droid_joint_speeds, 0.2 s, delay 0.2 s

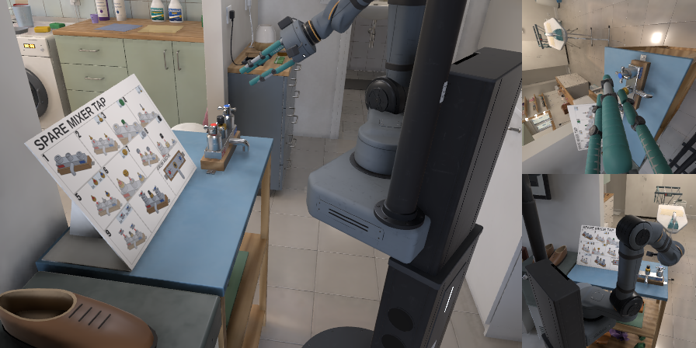R joints 63 -52 -5 136 74 41 -78, 538 -51 227, 68 44 -58, 4 -81 -58, 38. Torso joints 737. Base. Camera -286 796 563, 58 -64 -50, -73 -68 2

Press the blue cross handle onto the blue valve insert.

done
